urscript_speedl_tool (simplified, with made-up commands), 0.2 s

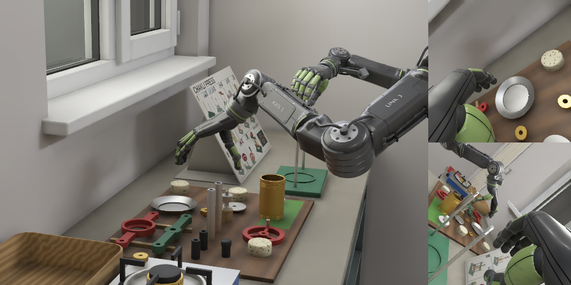R 276 381 1955, -44 80 -40, -36 -57 -74, 33, tips 15 22 124, 21 70 126, 4 71 125, -12 71 122, -28 74 109. L -1 457 1553, -3 100 0, 97 3 -23, 96, tips 15 20 118, 21 -113 120, 4 -114 120, -13 -116 116, -28 -112 97. Base. Camera 588, 1 25 97, 100 -2 0

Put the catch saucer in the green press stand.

right: speedl(in_tool([0.000, 0.000, 0.000, 0.00, 0.00, 0.00]), a=5)
right: rq_move(177)
right: set_thumb([0.000, -0.005, 0.000])
right: set_index([0.000, 0.000, 0.000])
right: set_middle([0.000, 0.000, 0.000])
right: set_ring([0.000, 0.000, 0.000])
right: set_little([-0.001, 0.006, 0.001])
left: speedl(in_tool([-0.027, -0.155, 0.171, 0.08, -0.02, -0.45]), a=5)
left: rq_move(0)
left: set_thumb([0.000, 0.000, 0.000])
left: set_index([0.000, 0.000, 0.000])
left: set_middle([0.000, 0.000, 0.006])
left: set_ring([0.000, 0.000, 0.000])
left: set_little([0.000, 0.000, 0.000])
set_base([0.000, 0.000, 0.00])
